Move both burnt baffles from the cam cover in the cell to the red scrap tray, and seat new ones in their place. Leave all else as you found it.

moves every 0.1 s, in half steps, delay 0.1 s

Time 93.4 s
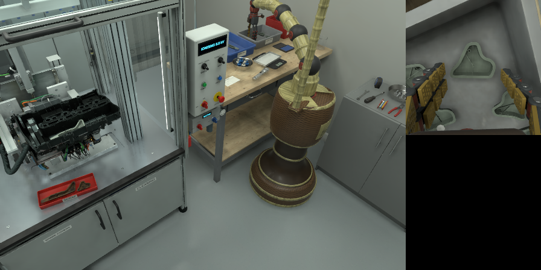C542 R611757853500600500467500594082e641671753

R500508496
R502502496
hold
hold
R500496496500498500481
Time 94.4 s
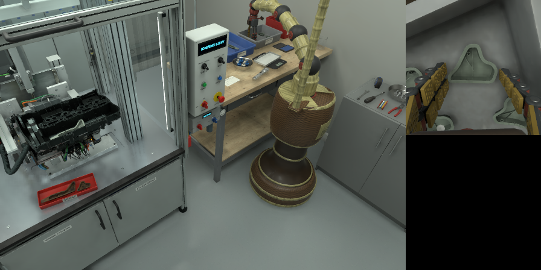C542 R610759853500600500467500594072e641672754

hold
hold
hold
R500492496
R500484496
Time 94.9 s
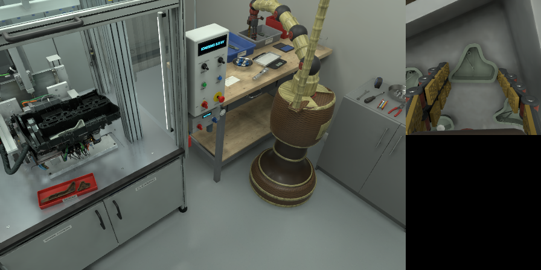C542 R610759853500600500467500594071e641672754

R500468496
R502454496
R502438496
R502428496
R500426496
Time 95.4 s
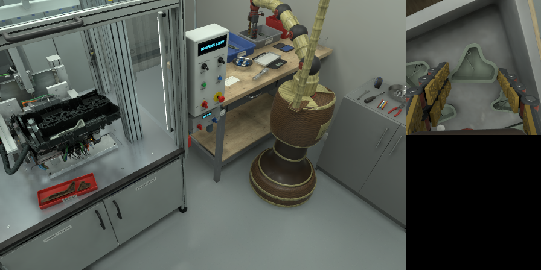C542 R610748853500600500467500594071e642668752

R500434494
R500450494
R502464496
R502484496
hold
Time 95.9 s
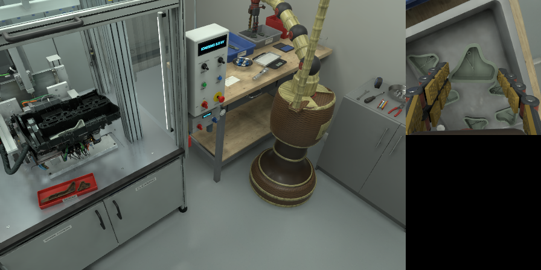C542 R611737853500600500467500594071e642667752

hold
hold
R509488483500504500500
R522480468500508500500
R540464445502514500500
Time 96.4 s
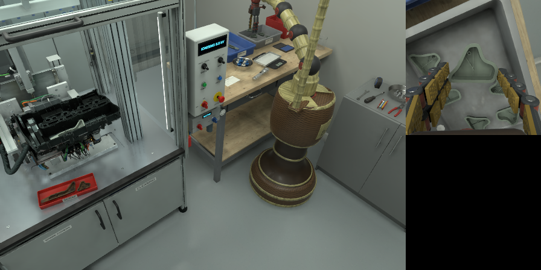C542 R612736851500600500469501595071e643662750

R557454424502520500500
R568444409500526500500
R575442402498530500500
R579446400498530500500
R579454398498530500500
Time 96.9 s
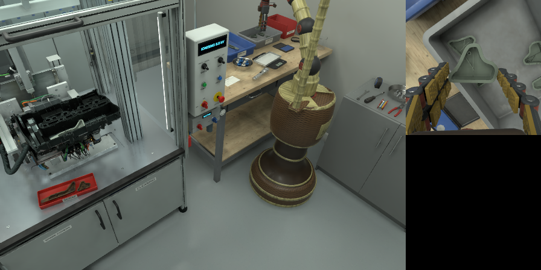C542 R629724829499600502491498600071e654634728

R581464394496530498500
R582474392496530498500
R584482392496530498500
R584486392498530498500
R586486389498530498500
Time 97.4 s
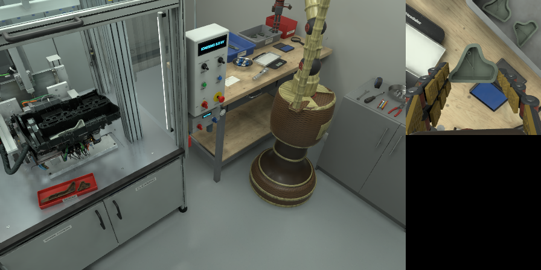C542 R650719803499600501517499598071e665618702

R586486389498530498500
R586486389498530500500
R584488392498530498500
R584488392498530498500
R584488392496530498500
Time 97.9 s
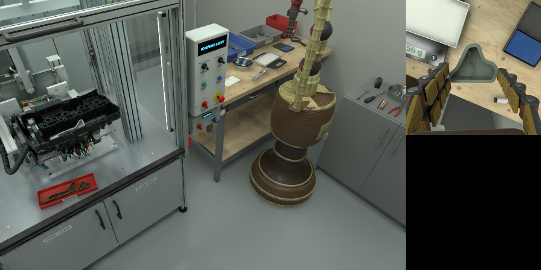C542 R672716775499600502543498590071e672610676

R586488391496530498500
R586488391496532498500
R586488391498532498500
R584488392498530498500
R579488398498526498500
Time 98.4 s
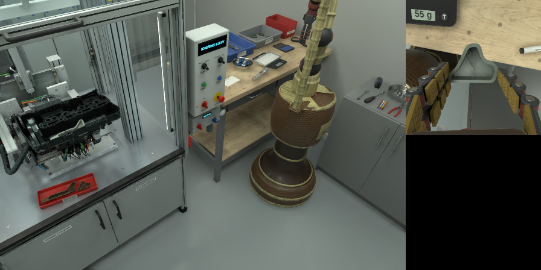C542 R693714748499600502565499576071e670608652

R572488411496524498500
R553490434496518498500
R537492457498512498500
R521494480498506498500
R510496493
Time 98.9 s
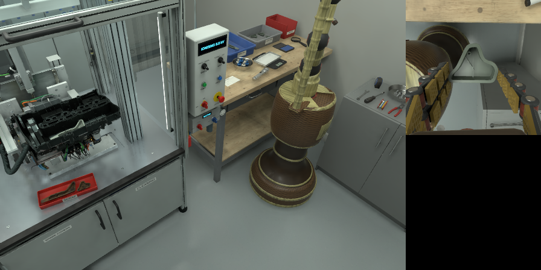C542 R705713733499600501575500566071e665609643

hold
hold
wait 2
R502496500
R502496502
R502498502
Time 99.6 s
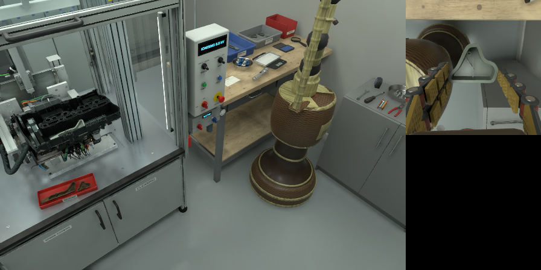C542 R705713733500600501575500566071e666609643

hold
hold
hold
B500501500
B500503500
B500507500
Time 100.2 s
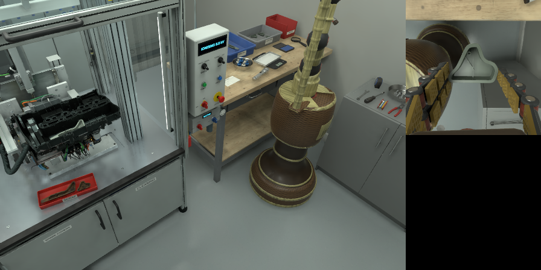C542 R705713733500600501575500566071e666609643

B500512500
B500516500
B499520501
B499524501
B499528501
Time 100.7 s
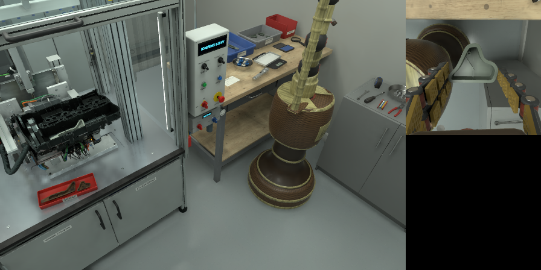C542 R700713728500600500575500566071e660609637

B500532501
B500535501
B499539501
B499543501
B499547501
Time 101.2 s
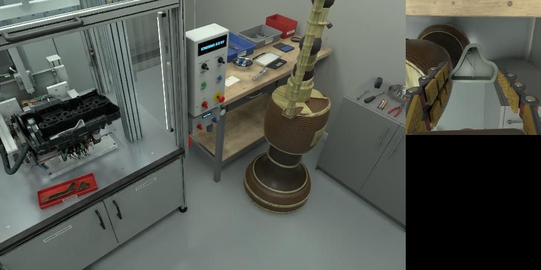C542 R688713715500600500575500566071e647609623

B499549501
B499552501
B499555501
B499559501
B499561501
